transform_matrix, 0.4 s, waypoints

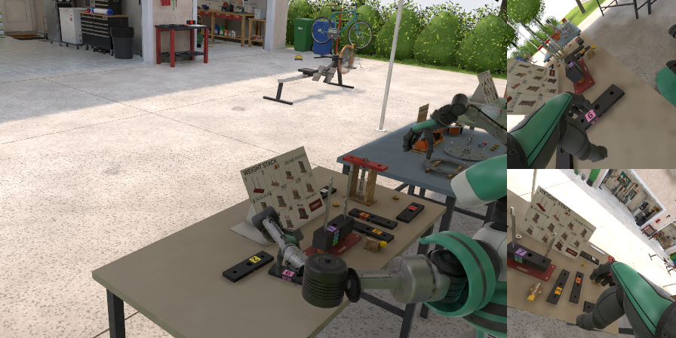R 562 -222 382, 1 0 -100, 98 18 1, 73, tips 15 3 125, 21 90 126, 4 91 126, -13 91 122, -28 92 108. L 508 346 99, -4 -1 -100, -38 93 0, 76, tips 15 -1 125, 21 -93 126, 4 -93 125, -12 -93 121, -28 -94 107. Base. Camera -494 1092 907, 80 -48 -37, -50 -87 5
right matrix: -0.178 0.984 0.007 0.562 0.984 0.178 -0.001 -0.222 -0.002 0.007 -1.000 0.382; gripper: 0.073; thumb: 0.015 0.003 0.125; index: 0.021 0.090 0.126; middle: 0.004 0.091 0.126; ring: -0.013 0.091 0.122; little: -0.028 0.092 0.108
left matrix: -0.925 -0.378 -0.036 0.508 -0.378 0.926 -0.009 0.346 0.036 0.005 -0.999 0.099; gripper: 0.076; thumb: 0.015 -0.001 0.125; index: 0.021 -0.093 0.126; middle: 0.004 -0.093 0.125; ring: -0.012 -0.093 0.121; little: -0.028 -0.094 0.107
base: 0.000 0.000 0.000

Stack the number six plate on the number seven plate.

right matrix: -0.178 0.984 0.007 0.561 0.984 0.178 -0.003 -0.220 -0.004 0.007 -1.000 0.383; gripper: 0.072; index: 0.021 0.091 0.126; little: -0.028 0.092 0.109
left matrix: -0.925 -0.378 -0.036 0.508 -0.378 0.926 -0.011 0.348 0.037 0.003 -0.999 0.098; thumb: 0.015 -0.002 0.125; index: 0.021 -0.092 0.126; ring: -0.012 -0.093 0.122; little: -0.028 -0.095 0.108
base: 0.035 -0.068 0.054
